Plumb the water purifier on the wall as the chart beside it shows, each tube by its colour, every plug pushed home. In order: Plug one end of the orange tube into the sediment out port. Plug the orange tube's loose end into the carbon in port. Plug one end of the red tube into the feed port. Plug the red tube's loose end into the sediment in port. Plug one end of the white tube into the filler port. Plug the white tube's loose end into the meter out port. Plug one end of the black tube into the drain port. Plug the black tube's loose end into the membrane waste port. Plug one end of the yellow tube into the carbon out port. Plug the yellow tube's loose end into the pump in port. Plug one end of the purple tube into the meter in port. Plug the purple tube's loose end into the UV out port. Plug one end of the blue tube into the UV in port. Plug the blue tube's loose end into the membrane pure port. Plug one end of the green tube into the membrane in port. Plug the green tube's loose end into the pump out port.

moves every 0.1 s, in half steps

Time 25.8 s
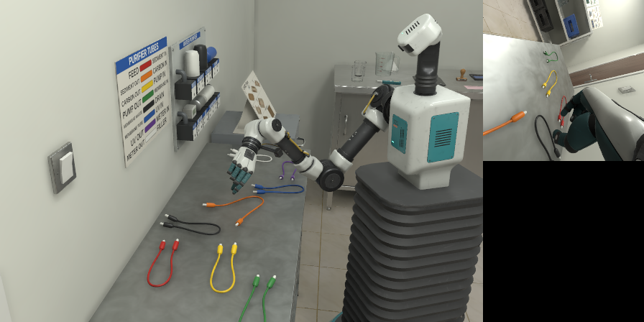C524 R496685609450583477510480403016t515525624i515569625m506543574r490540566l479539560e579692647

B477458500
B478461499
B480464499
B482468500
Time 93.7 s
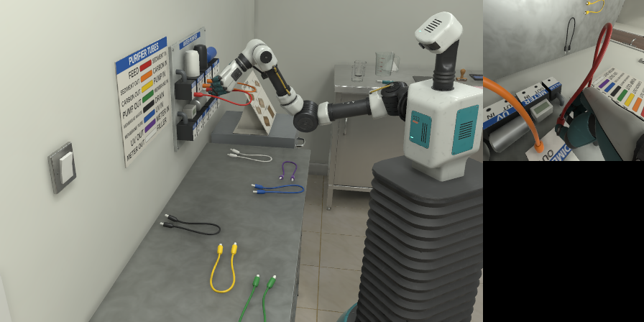C524 R472624691418541540483550415001t516536623i516559624m507545563r490542556l478542551e563650690

R495494495
R495494495t503532484i507466481
R497494497
R494496500
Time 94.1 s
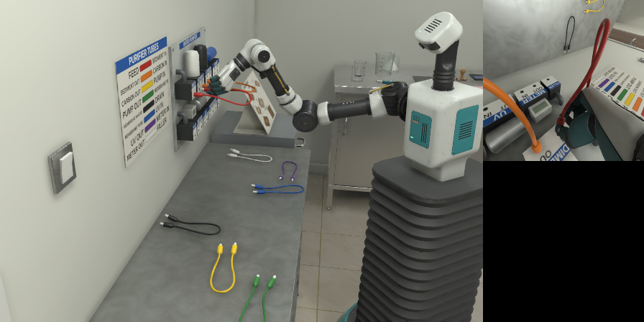C524 R471624691418541540484550415002t515536623i516559624m507545563r490542556l478542551e562649688

R493496502
R493496502
R494494500500498500500
R496496501500494500500
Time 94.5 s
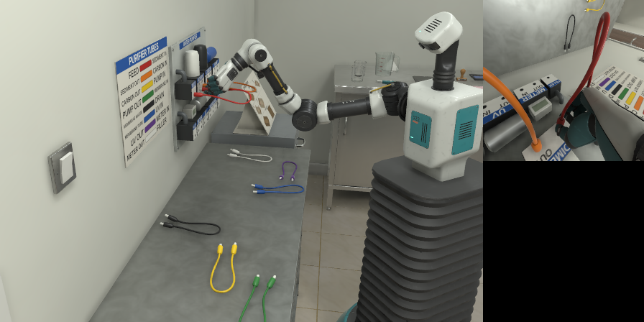C524 R468624691418542539484550415002t515535623i516559624m507545563r490542556l478542551e562647687

R499496504500490500500
R499496506500490500500
R497496505500490500500
hold
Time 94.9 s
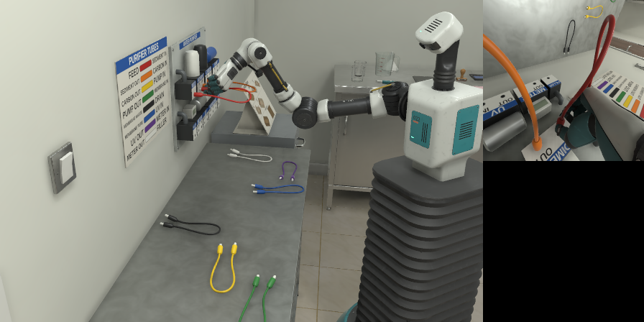C524 R468624692416542534490550414001t515536623i516559624m507545563r490542556l478542551e562646689

hold
hold
R498496500
hold
R496496501
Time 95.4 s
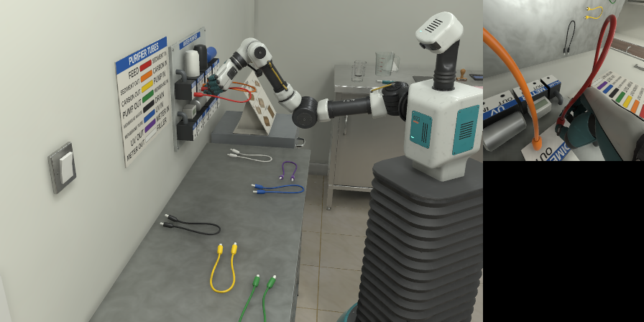C524 R468624692416542533491550414001t515536623i516559624m507545563r490542556l478542551e562645689

R494496500
R492496500
R489498501
R487498503
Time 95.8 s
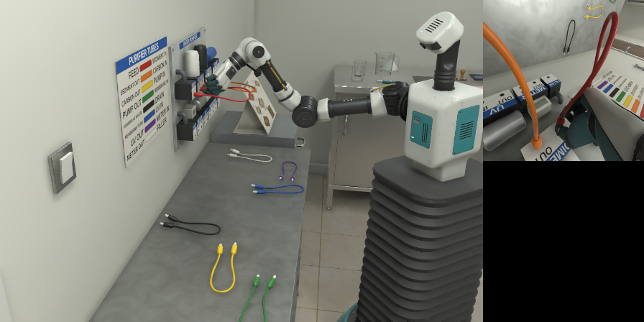C524 R467624692416542533491550414001t516536623i516559624m507545563r490542556l478542551e561645688

R486498505
R484498504
R482498506501500502500
Rt504533483
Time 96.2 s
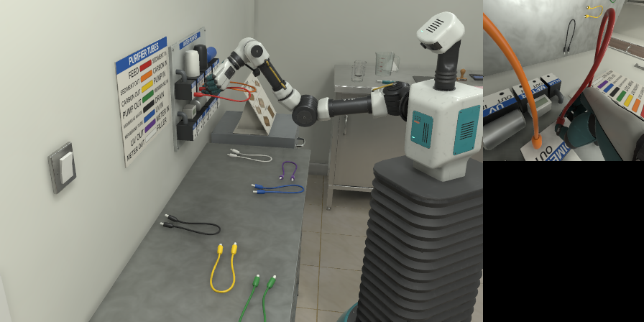C524 R465624693415542533491550414001t516536623i516559624m507545563r490542556l478542551e561643687

hold
R493498502
R500498500
R504498499
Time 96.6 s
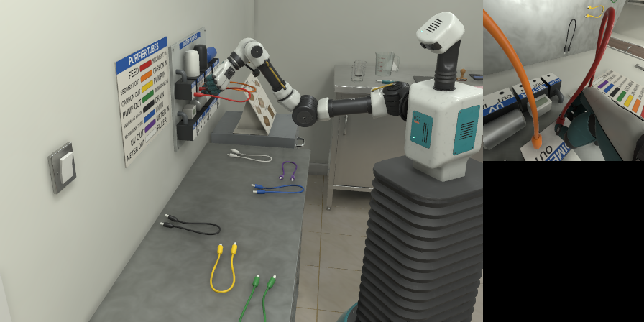C524 R465624692415541533491550414001t517536623i516559624m507545563r490542556l478542551e561644688

R509496498
R509496498
hold
hold
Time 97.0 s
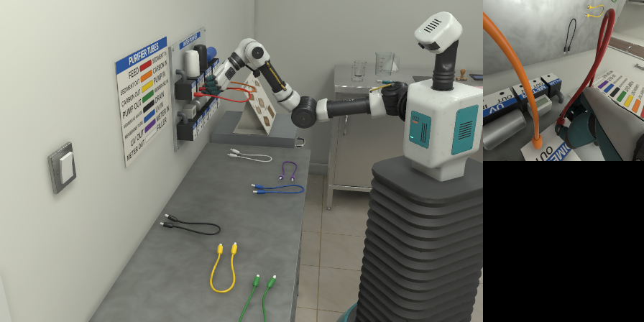C524 R466624692415541533491550414001t516536623i516559624m507545563r490542556l478542551e561645689

R502496499t503523491i504477490
R499496498t501505498i501494498
Rt500498500i500501500
R498496500t500497500i500503500
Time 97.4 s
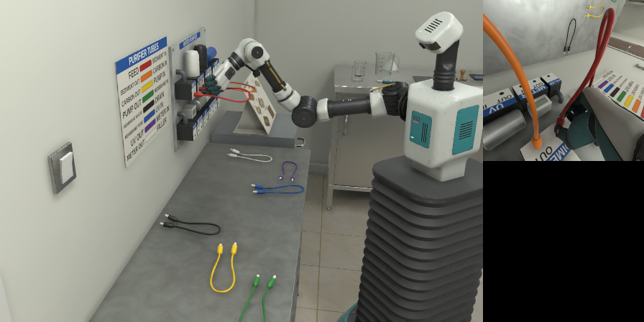C524 R465624692415541533491550414005t516533623i516561625m507545563r490542556l478542551e561645688

R500496500t500493500i500506500m500500501r500500501l500500501
R505492497t499491501i499508501m500499505r500500503l500499504
R520476486t499493501i499505501m500499506r500499503l500499503
R533456475t499497501m500500506r500498506l501498505
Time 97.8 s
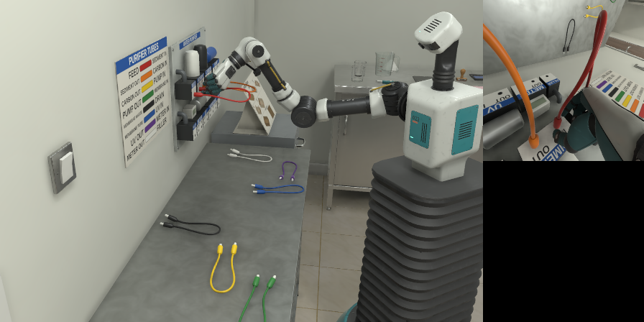C524 R467622691415541533491550414016t515525624i515569625m507544568r490542559l478541554e561644688

R542440463m499500506l500500503
R539438458500496502500m499500505r500500504l500500503
R520452470497492503500m500499503r500500502l500500502
R502474486494488507500m500500502r500500502
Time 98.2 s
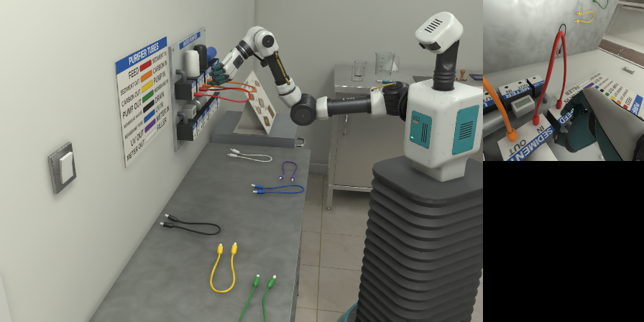C524 R472611684413540530493549413016t515525624i515569626m506543573r490541564l478540558e559641683

R495490497r500500502
R500496502500496502500l501500501
Rr500500501
Rl501499501
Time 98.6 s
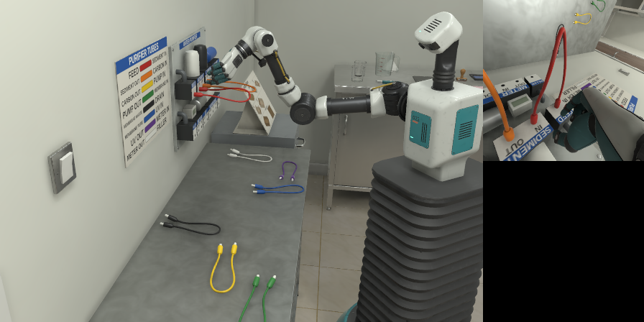C524 R471611684412539527495548412016t515525624i515569626m506544574r490541566l479540559e559640685

B500500499
B502499491
B505497477
R502496500 B509495460
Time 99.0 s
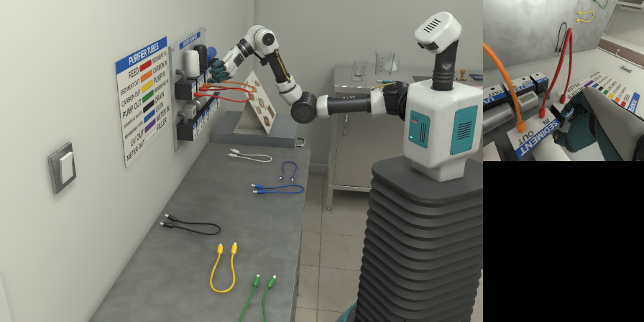C524 R473611693413539531491548413016t515525624i515569626m506544574r490540566l479539560e560640688

B512494446
B515493437
B516492431
B516491429
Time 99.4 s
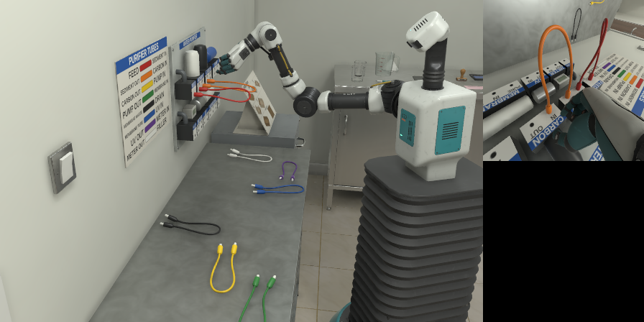C524 R481611728420539546475548416016t515525624i515569626m506544574r490540566l479539560e565640706

B514492435
B513493443
B510495454
B507497468
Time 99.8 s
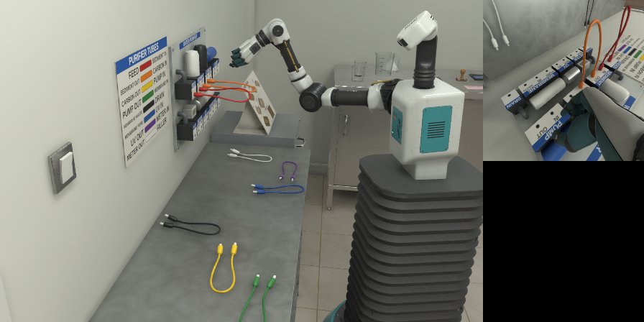C524 R493611757429539558462548421016t515525624i515569626m506544574r490540566l479539560e574640722

B503499485
hold
hold
hold
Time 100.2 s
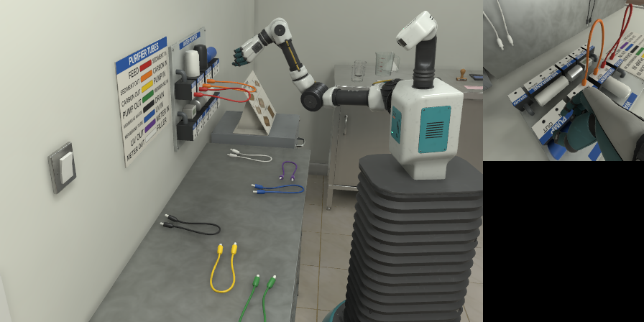C524 R495611759429539559461548422016t515525624i515569626m506544574r490540566l479539560e575640725

hold
R491522496498498501500
R480550491495494503500
R473584485491490502500
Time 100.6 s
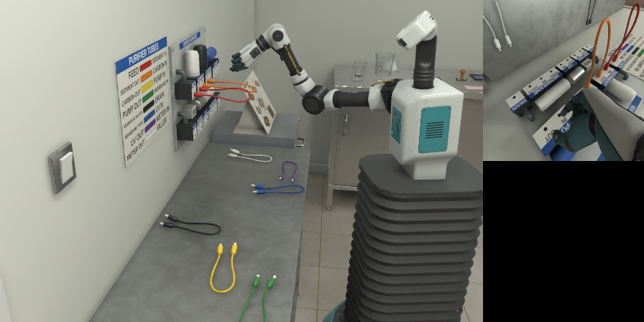C524 R492618758428540556462546420016t515525624i515569626m506544574r490540566l479539560e577644726

R471600482487488503500
R473620477483488504500
R480628474481488503500
R491632471479488503500
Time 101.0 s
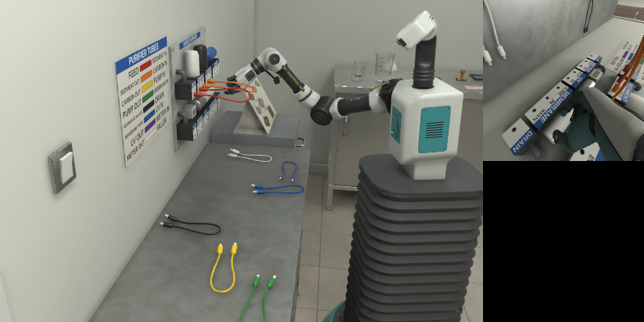C524 R486644753423545545469535412016t515525624i515569626m506544574r490540566l479539560e587657730

R500634467475490502500
R512632468471492501500
R522628469469494498500
R532624471469498498500
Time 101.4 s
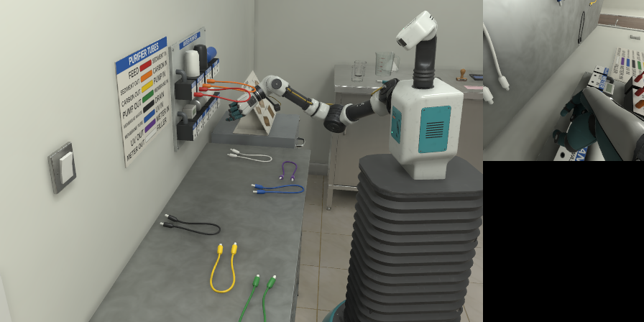C524 R489673746421553531473516405016t515525624i515569626m506544574r490540566l479539560e601667736

R538618472470500497500
R536604478474502496500
R528588487480502497500
R516572494
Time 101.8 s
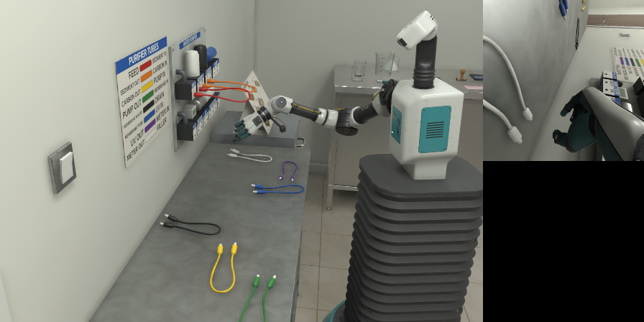C524 R495694742423560523472501404016t515525624i515569626m506544574r490540566l479539560e614672739

R509556498496500499500
R503530497
hold
hold
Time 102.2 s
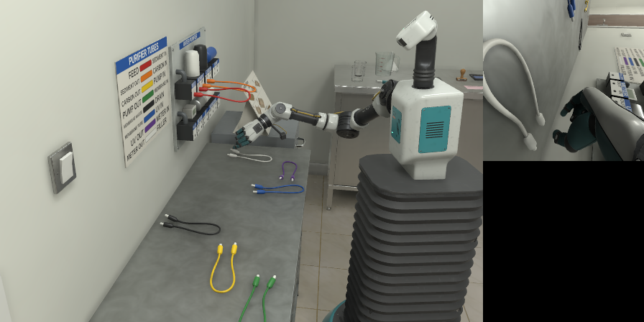C524 R495701742423560522472500404016t515525624i515569626m506544574r490540566l479539560e615675737

hold
hold
R502496499
R502496500
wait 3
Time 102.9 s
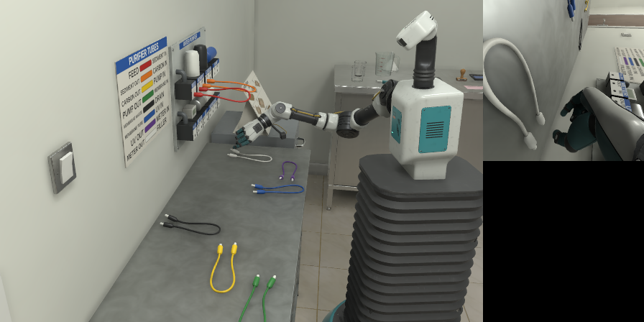C524 R495700742423560522472500404016t515525624i515569626m506544574r490540566l479539560e615675737

R498516500
R492536500
R490546499
R492542500
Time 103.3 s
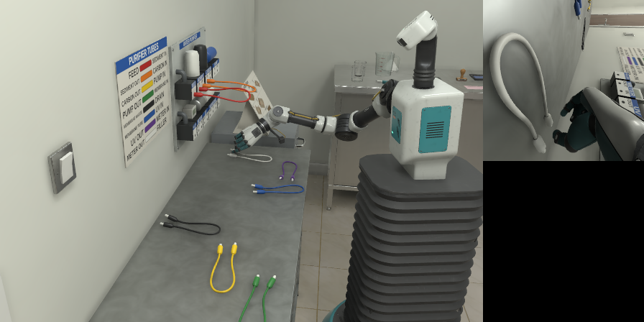C524 R494707743423560522472500404016t515525624i515569626m506544574r490540566l479539560e612677734

R496534501
R498524500
R500510498
hold
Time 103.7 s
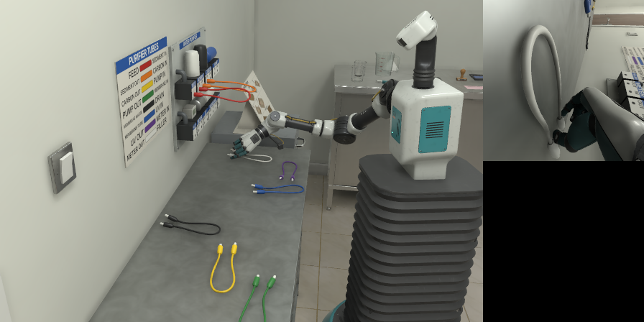C524 R493713743423560522472500404016t515525624i515569626m506544574r490540566l479539560e610679732

R502496499500500498500
hold
Rt501509498i501490497m500500499r500500499l500500499
Rt502519495i503481494m500500497r500500497l500500497
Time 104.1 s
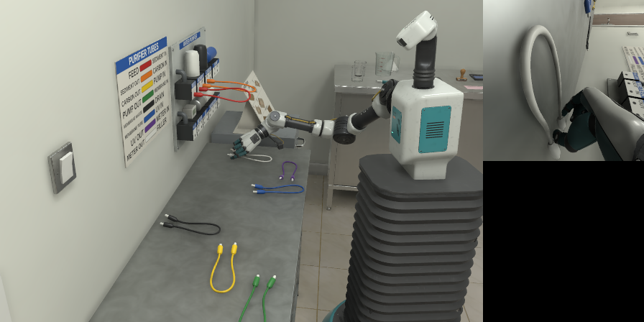C524 R493713743424561522472500404013t515527624i516566625m506544574r490540566l479539559e610679732

Rt502522493i503478492
Rt501514496i501487496m500500497r500500497l501500497
Rt501507498i501493498m500500497r500500497l501501497
Rt501510497i501491497m500500497
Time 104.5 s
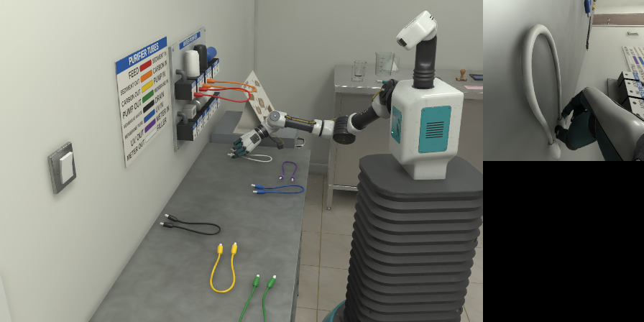C524 R493713743424561522472500404003t515533623i516559623m506544570r490540562l479539555e610679732

Rt501514495i502487495m500500497r500500497l500500498
Rt502517494i503484494m500500497l500500498
Rt503524490i504477490m500500497r500501497
Rt504526489i505475488m500500497l500501498
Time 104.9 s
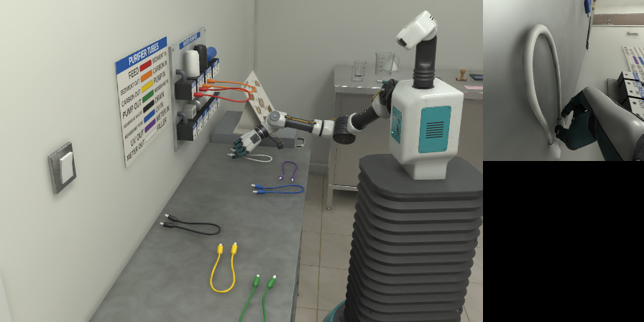C524 R493713743424561522472500404002t515534623i517559623m506544566r490540559l479540553e610679732

Rt504529487i504472486r500501498
Rt504531486i504471485m500501498l500501499
Rt505533484i506469484r499501499l500501499
Rt505534484i506469483
